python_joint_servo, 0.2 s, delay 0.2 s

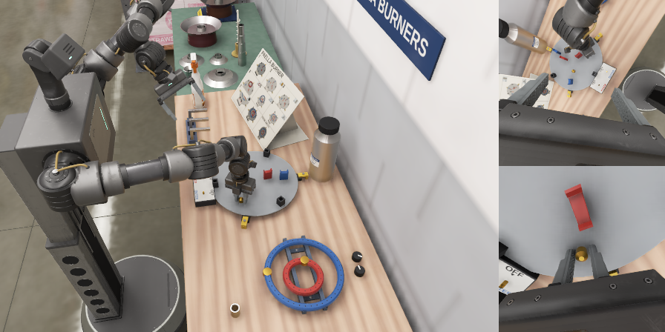R joints 87 -7 -125 60 -58 14 -76, 576 -25 932, 0 -1 -100, 85 -52 0, 26. L joints 127 23 -80 138 -81 10 -47, 419 89 1328, 45 -22 -87, -88 -25 -40, 110. Torso joints 878. Base. Camera 459 -1024 2138, 11 70 -71, 99 -16 -1
right.servo_j([1.524, -0.131, -2.190, 1.045, -1.010, 0.249, -1.329])
right.gripper.move(0.026)
left.servo_j([2.220, 0.396, -1.402, 2.400, -1.412, 0.179, -0.823])
left.gripper.move(0.110)
torso.move(0.878)
base.move(0.000, 0.000, 0.000)

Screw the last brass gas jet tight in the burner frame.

right.servo_j([1.525, -0.132, -2.190, 1.041, -1.011, 0.252, -1.332])
right.gripper.move(0.000)
